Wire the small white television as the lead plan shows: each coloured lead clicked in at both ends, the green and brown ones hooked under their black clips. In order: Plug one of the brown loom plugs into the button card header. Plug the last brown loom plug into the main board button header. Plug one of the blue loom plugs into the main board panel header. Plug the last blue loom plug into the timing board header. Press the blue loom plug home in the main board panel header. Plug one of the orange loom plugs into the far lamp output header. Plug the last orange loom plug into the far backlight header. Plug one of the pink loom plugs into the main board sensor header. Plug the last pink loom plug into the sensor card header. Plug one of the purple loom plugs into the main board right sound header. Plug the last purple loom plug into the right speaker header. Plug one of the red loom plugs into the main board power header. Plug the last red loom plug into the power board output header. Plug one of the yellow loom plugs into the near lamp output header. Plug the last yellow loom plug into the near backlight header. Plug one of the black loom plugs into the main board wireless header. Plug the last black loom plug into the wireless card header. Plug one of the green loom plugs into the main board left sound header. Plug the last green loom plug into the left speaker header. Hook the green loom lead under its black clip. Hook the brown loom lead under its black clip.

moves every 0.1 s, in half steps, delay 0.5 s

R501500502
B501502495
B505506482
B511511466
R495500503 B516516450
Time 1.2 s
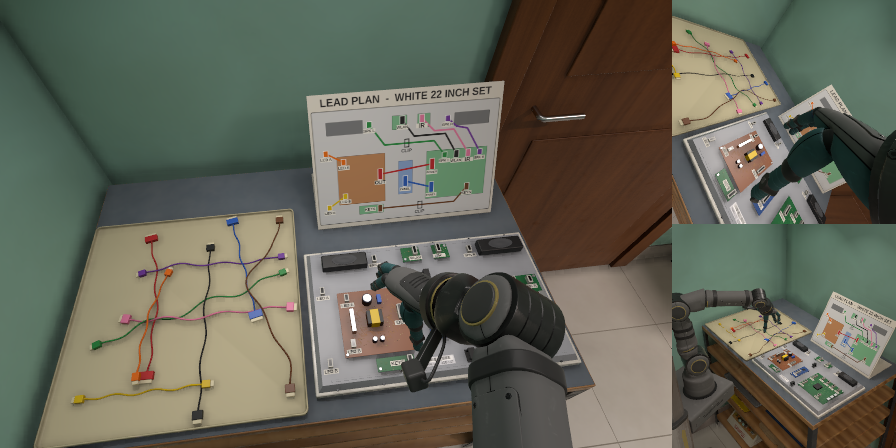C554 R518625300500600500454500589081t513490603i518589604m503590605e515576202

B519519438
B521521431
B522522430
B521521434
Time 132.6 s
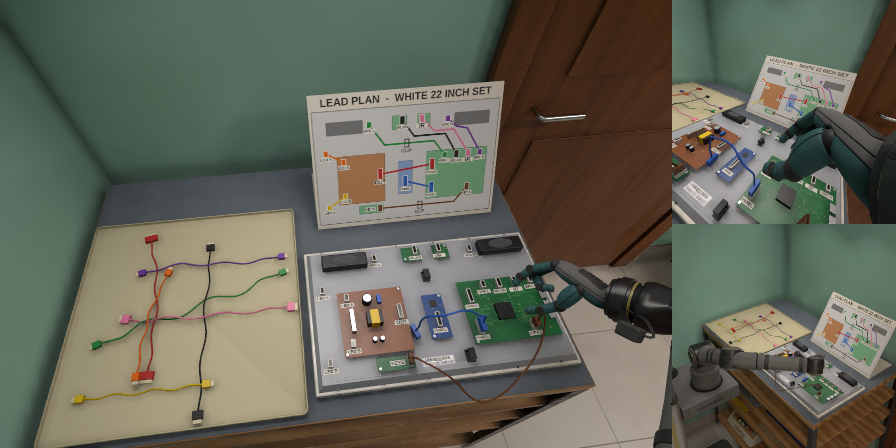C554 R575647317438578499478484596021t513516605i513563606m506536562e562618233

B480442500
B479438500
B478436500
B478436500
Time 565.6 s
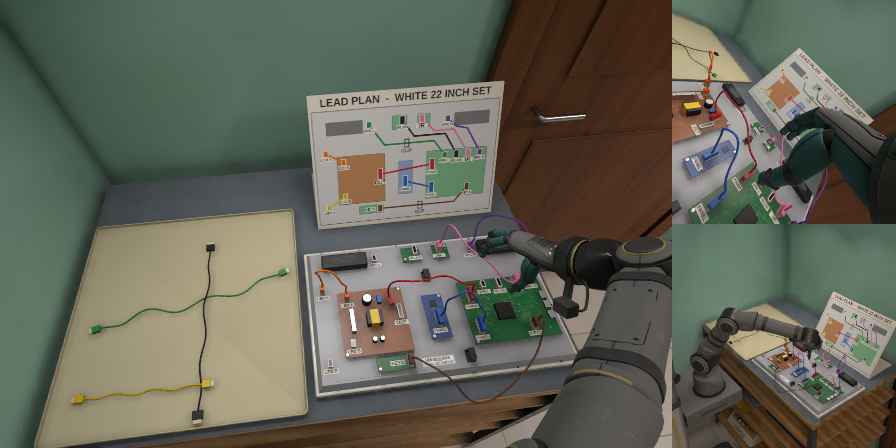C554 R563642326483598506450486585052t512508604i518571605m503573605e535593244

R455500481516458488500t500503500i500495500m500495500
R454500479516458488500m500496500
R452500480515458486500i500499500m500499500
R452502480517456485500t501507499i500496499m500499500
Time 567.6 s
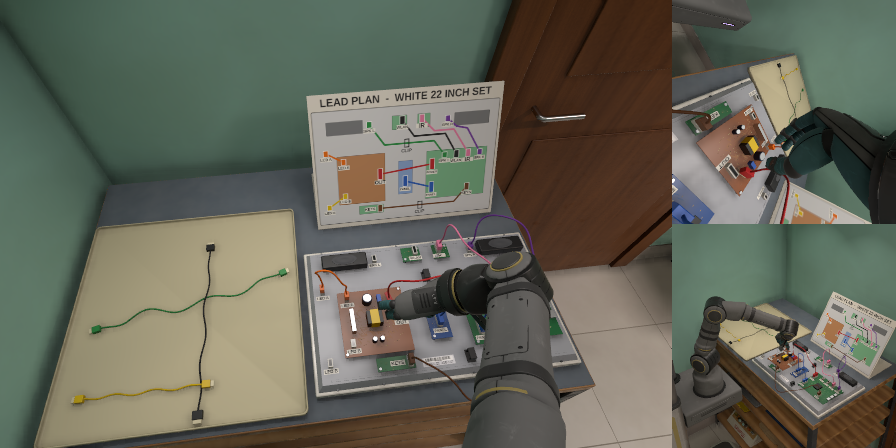C554 R525656316494591541401501483021t513522605i518556606m504556605e522586237

R501510506
R501502502
hold
hold
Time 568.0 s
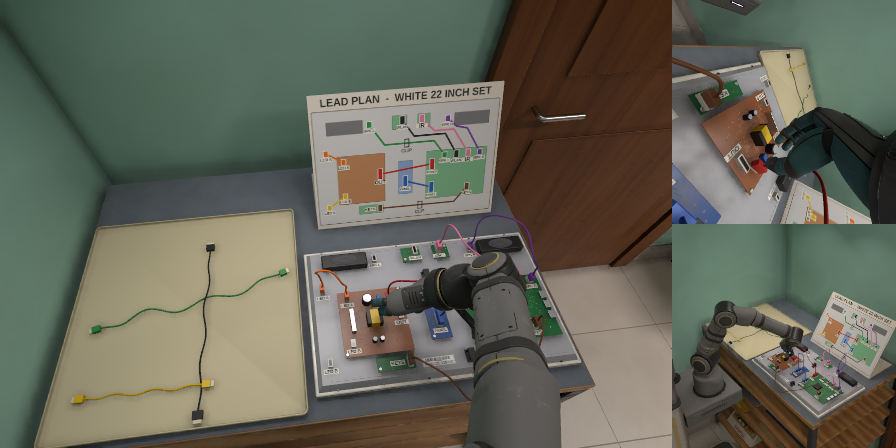C554 R524669323493591541402501482021t513522605i518556606m504556605e529591246

hold
hold
hold
R502508511497492507500
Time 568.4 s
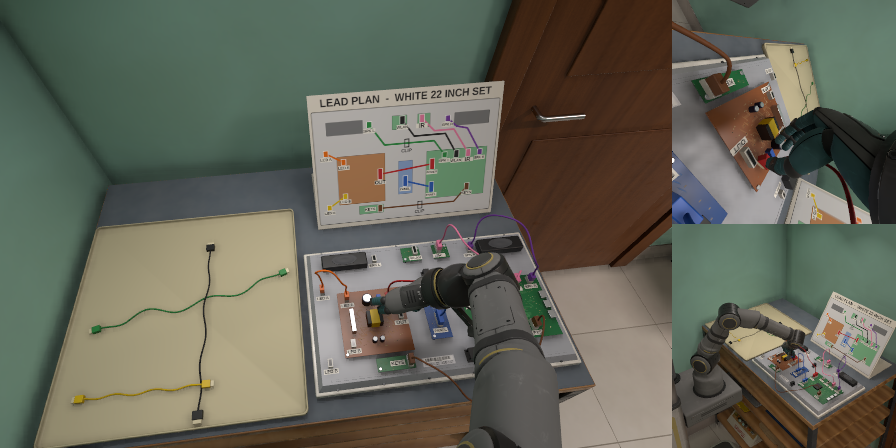C554 R524671325494591541402501482021t513522605i518556606m504556605e530592247

R504518521496486512500
R504524526495484515500
R503524524496488512500
R500518519
R499514517
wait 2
R499502503
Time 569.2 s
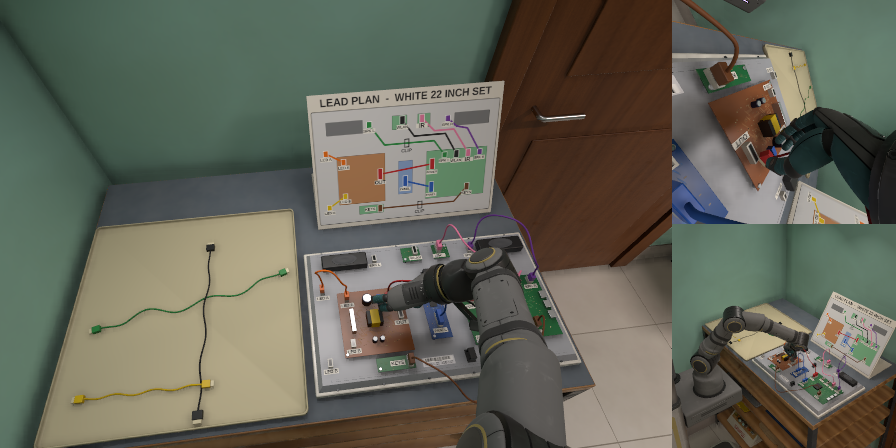C554 R524674327485591539403495476021t513522605i518556606m504556605e535597253

hold
hold
hold
Ri500500499
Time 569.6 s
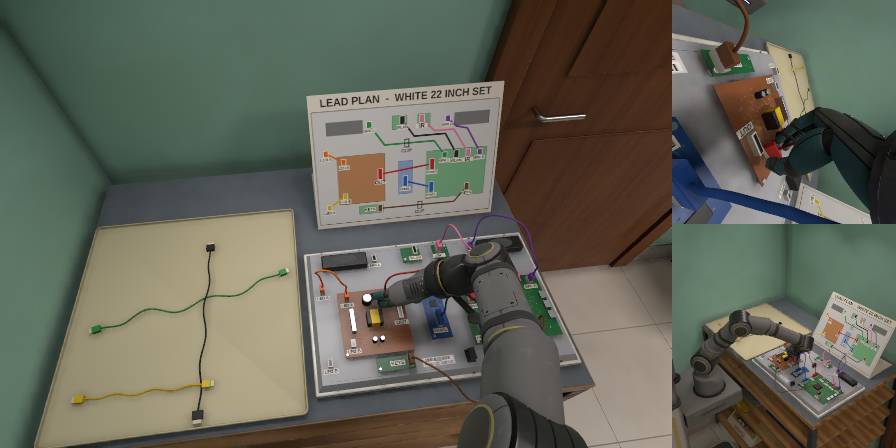C554 R524676330483591538404493474021t513522605i518556606m504556605e537599255

hold
hold
hold
Rt500503500i500499500m500497500
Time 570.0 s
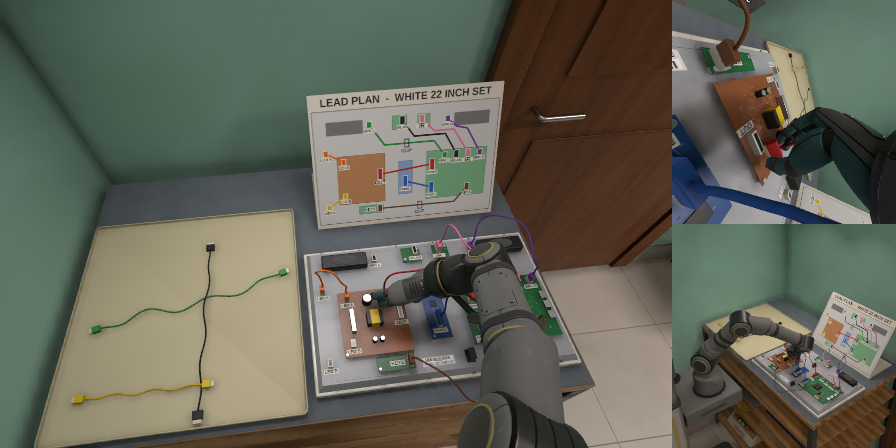C554 R524676330483591538404493474021t513522605i518556606m504556605e537599255

Ri500497501
R503500501t500503500m500497500
Ri500501500m500499500
Rt500506499i500497499m500498500
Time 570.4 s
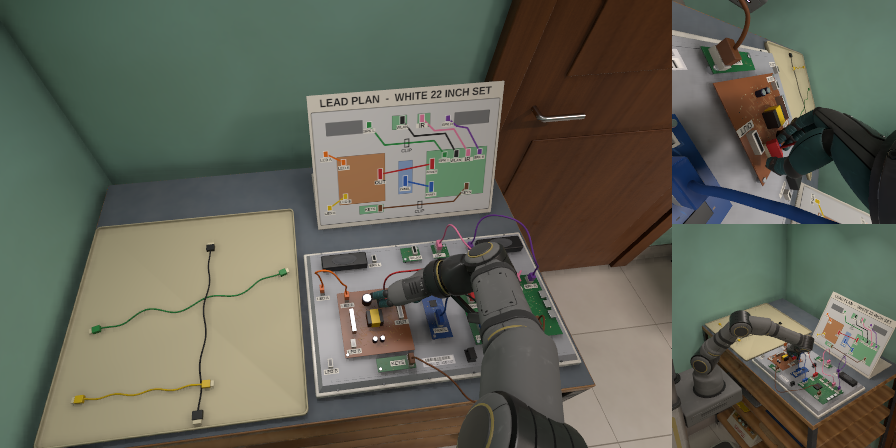C554 R524676330483591538404493474021t513522605i518556605m504556605e537599255

Rt500501500m500499500
R501502502i500497500
hold
R501502502
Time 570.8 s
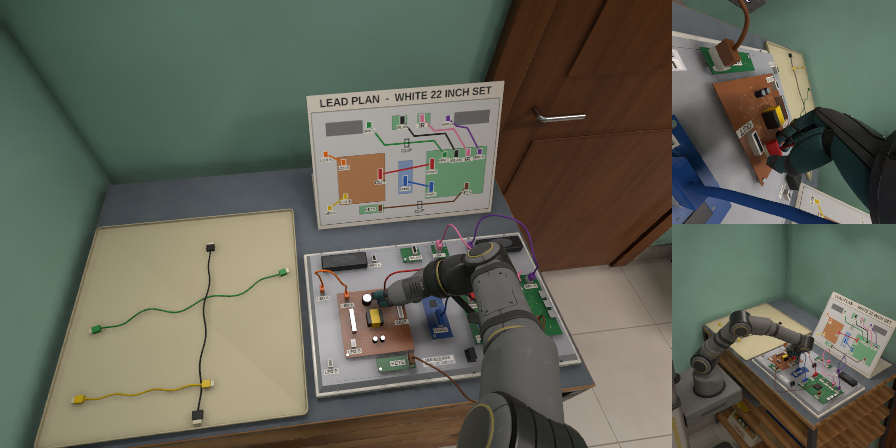C554 R524676330483591538404493474016t513525605i518555606m504553605e537599255

Rt500499500
hold
R500500500
hold
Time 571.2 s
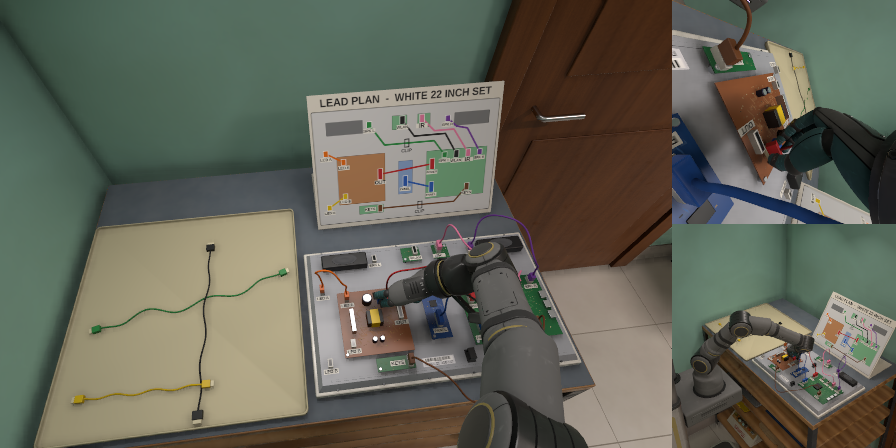C554 R525676330483591538404493474013t513527604i518553605m504552605e537599255

hold
Rt500505500i500495500m500495500
hold
Ri500495500m500495500
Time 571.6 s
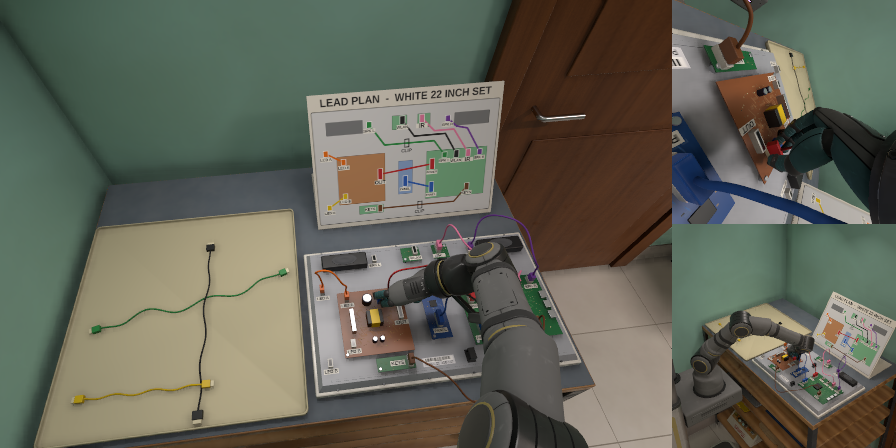C554 R525676330483591538404493474013t513526604i518552605m504552605e537600255

Rt500499500i500496500m500499500
Rt500505498i500497499m500499499
Rt501510496i499495497m500497498
Rt501514495i499494497m500496498
hold
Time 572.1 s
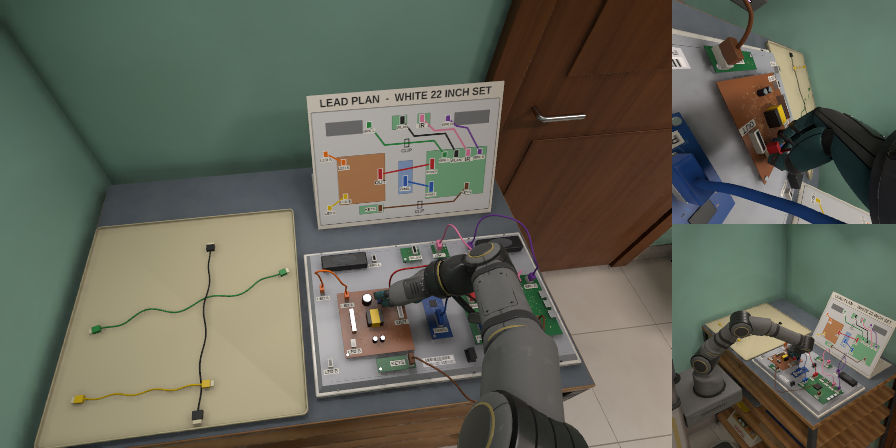C554 R525677330483591538404493474008t513529605i518550606m504549606e537600255

Ri500493498
Rt501511497
hold
hold
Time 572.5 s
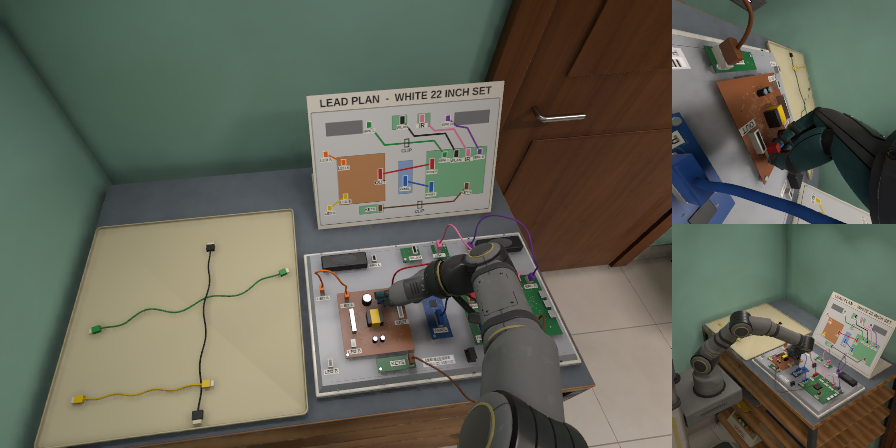C554 R525677330483591538404493474006t513529604i518548605m503548605e537600255

hold
hold
hold
hold
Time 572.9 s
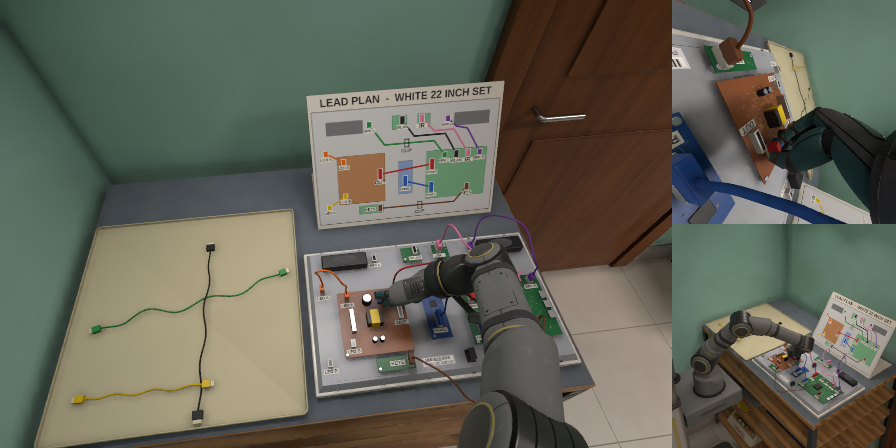C554 R525677330483591538404493474005t513530604i518548605m503548605e537600255

R500492500t502518492i499488495m500494497
R500484500t503526487i499483492m501491496
R501478497t503527486i499483491m501491495
R503478493501500502500t503526487i500481491m501490495
R509484485500502504500
R515490479499502510500t502526487m500492496
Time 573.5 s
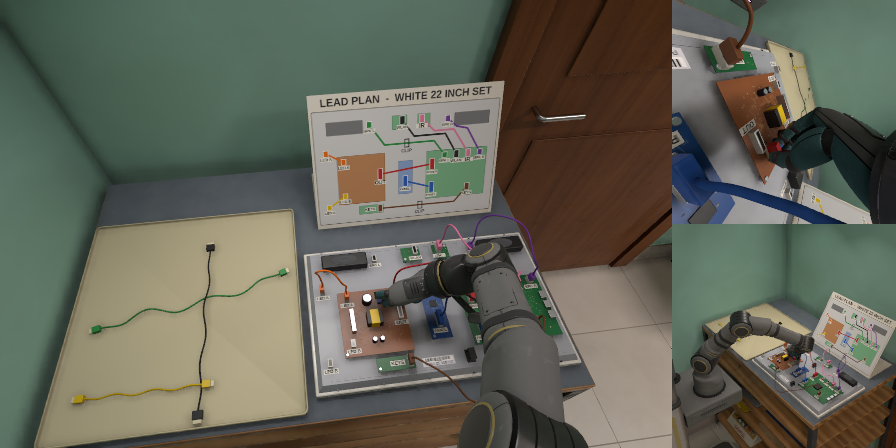C554 R525677330483591538404493474005t513531604i518548605m503548605e537600255

R519494474500504512500
R519496474500504512500
R515502479498504508500
R510506487499502506500
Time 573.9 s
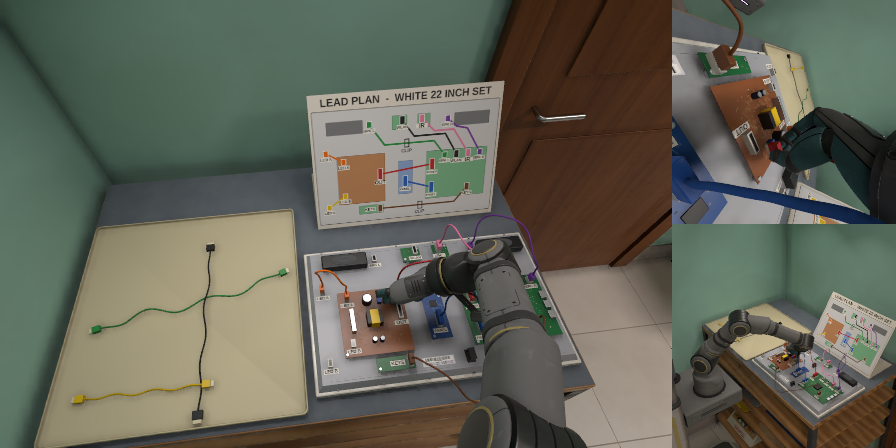C554 R525673329483591538404493474003t514532604i515548605m504547604e536598254

hold
R503504498
hold
hold
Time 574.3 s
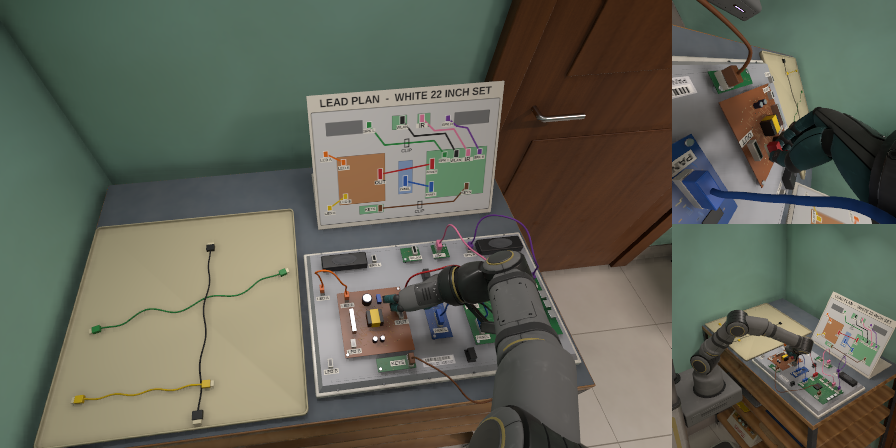C554 R528672325478590539404487476003t514532604i517548605m504547604e537597252

R500500500
hold
hold
hold
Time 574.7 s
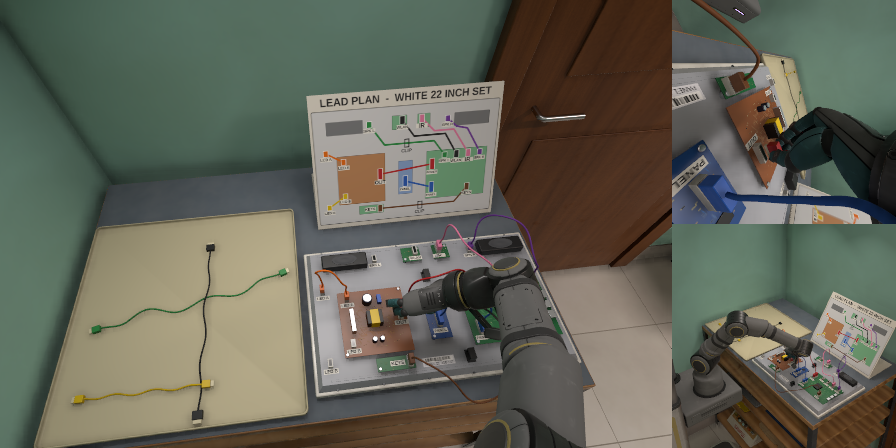C554 R529673324477589538404485477003t514532604i517548605m504547604e538598251

hold
hold
R500502500499496494500
R498502501499494487500
R499502503499494487500
Rt501526487m500492497
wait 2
R500500500
hold
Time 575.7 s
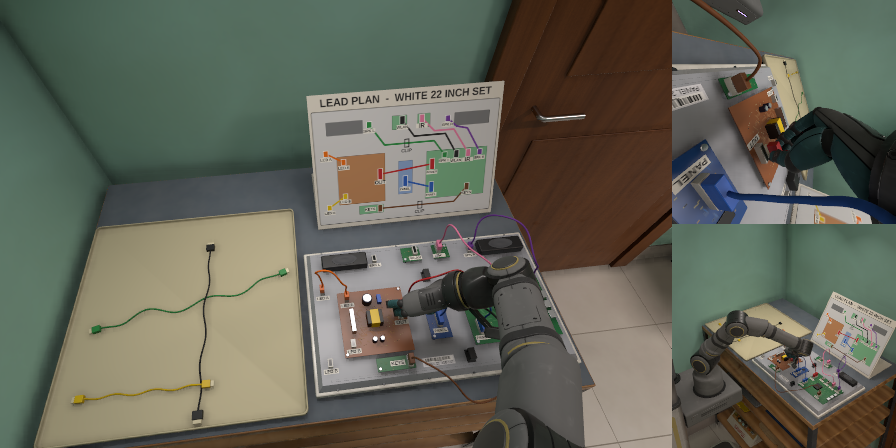C554 R529673324480591537404489475003t514532604i517547605m504547604e537597251

hold
hold
hold
hold
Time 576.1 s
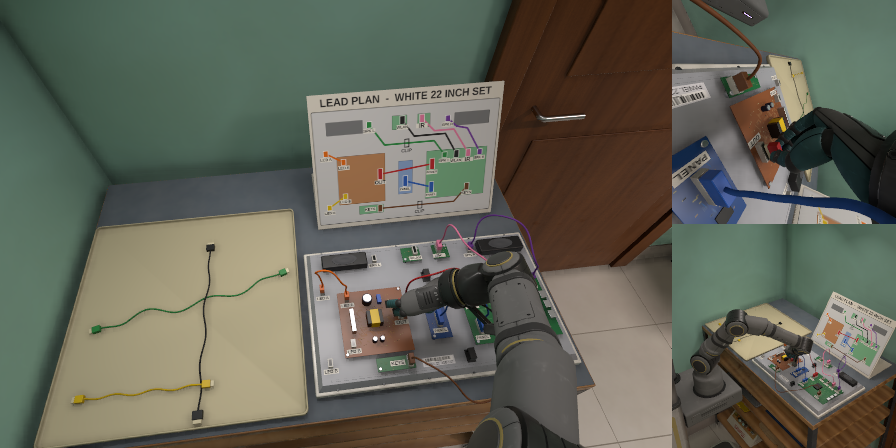C554 R529674324482591537404491474003t512532604i517547605m503547605e537597251

R502500499500506504500
R502502499504512510500
R502504499504512510500
R501504497
R500506500
R500506500
R500508500
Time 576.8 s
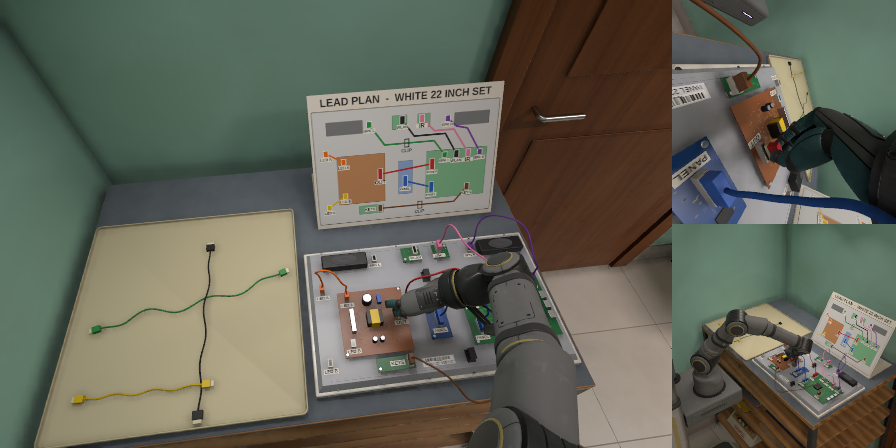C554 R529674324481591537404490475003t512532604i517547605m503547605e537597251

R500510500
R501510502
R501512502
Rm501490495
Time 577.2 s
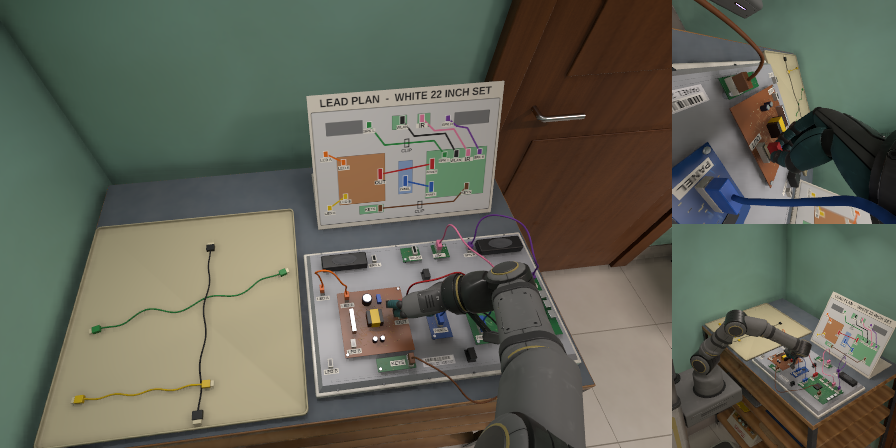C554 R529674324480590540403487479003t512532604i517547605m503547605e537597250

hold
hold
hold
hold
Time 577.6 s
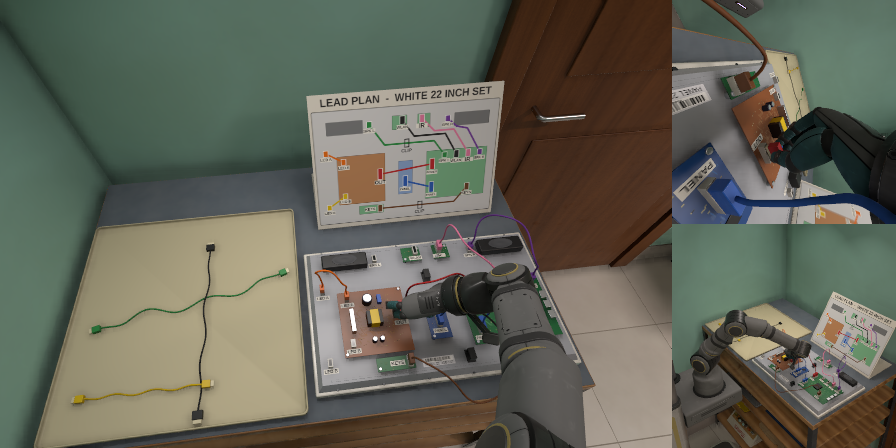C554 R529675323480589540403487479003t511532604i517547605m503548605e538597250

hold
R499510503t504529485i499479489m502489494
R499512503t505530484
R501516502m501488494
R501518502
R501520502
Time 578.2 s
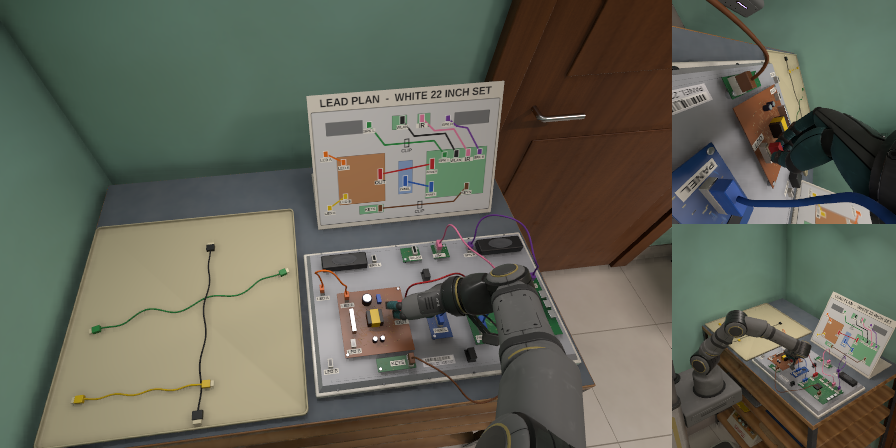C554 R529675323480589540403487479003t511532604i517547605m503548605e538597250

hold
R499518503t506530483
hold
hold
